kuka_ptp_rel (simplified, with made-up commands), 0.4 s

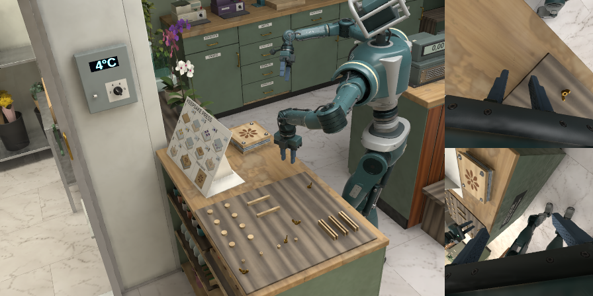R joints 92 34 -95 74 -54 74 -159, 526 -93 1069, -16 55 -82, 19 -80 -57, 110. L joints 67 102 -94 132 77 -68 117, 250 398 938, 0 -2 -100, -100 9 0, 36. Torso joints 472. Base. Camera -493 1814 2034, 51 -67 -54, -82 -56 -9

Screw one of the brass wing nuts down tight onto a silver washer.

R: PTP_REL {A1 -0.12, A2 -0.07, A3 -0.03, A4 -0.12, A5 -0.03, A6 -0.06, A7 -0.10}
L: PTP_REL {A1 -2.67, A2 19.34, A3 -10.72, A4 3.43, A5 -3.65, A6 12.43, A7 -15.44}
SET_torso({t1 1.0})
